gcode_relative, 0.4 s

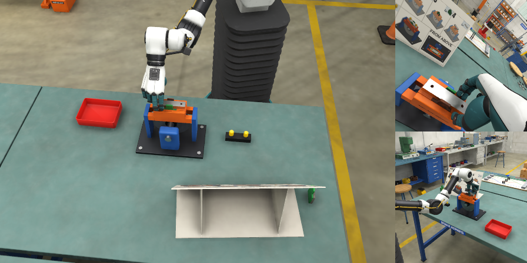R 604 -516 1056, 0 0 -100, 97 -26 0, 33, tips 15 23 124, 23 71 125, 7 70 125, -10 40 66, -22 39 60. Base. Camera 1426 -526 1946, -60 11 -79, 17 99 0

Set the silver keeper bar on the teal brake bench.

G91 G1 X-0.2 Y0.4 Z-0.3 A0.0 B0.0 C0.0 S19.5
M100 (thumb) 0.2 4.3 0.0
M100 (index) 0.0 -4.5 0.0
M100 (middle) 0.0 -5.6 0.1
